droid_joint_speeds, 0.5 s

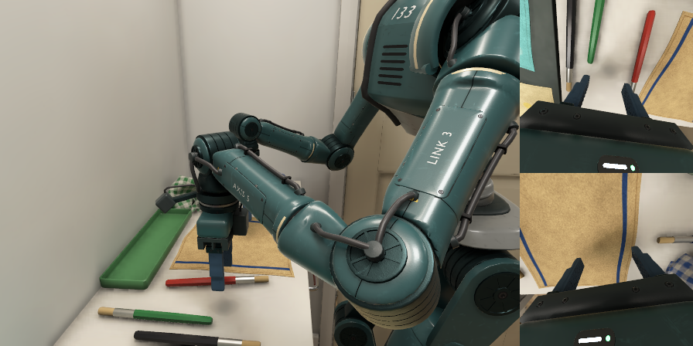R joints 22 11 -33 101 22 -113 25, 412 -110 838, 0 0 -100, 22 -98 0, 87. L joints 32 39 -46 109 50 -102 50, 403 199 859, 0 0 -100, 2 -100 0, 59. Torso joints 448. Base. Camera 277 699 1208, 12 -94 -32, -99 -12 0

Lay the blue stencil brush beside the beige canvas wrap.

[0.12, 0.35, -0.12, 0.06, 0.38, 0.11, -0.47, 0.71, 0.02, -0.08, -0.02, -0.06, -0.04, -0.01, 0.06, 0.68, -0.001, 0.000, 0.000, 0.000]
